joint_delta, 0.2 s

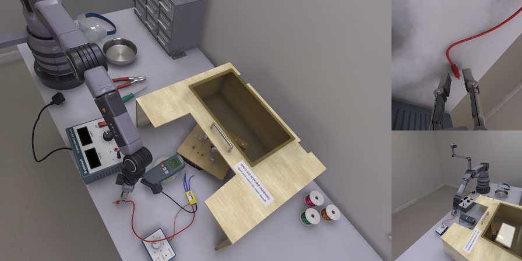R joints -3 81 45 -24 52 145, 622 -37 40, 9 -32 -94, 78 -57 27, 21. Camera 862 -101 868, -34 42 -84, 56 81 18

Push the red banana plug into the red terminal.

R501518483499498499500
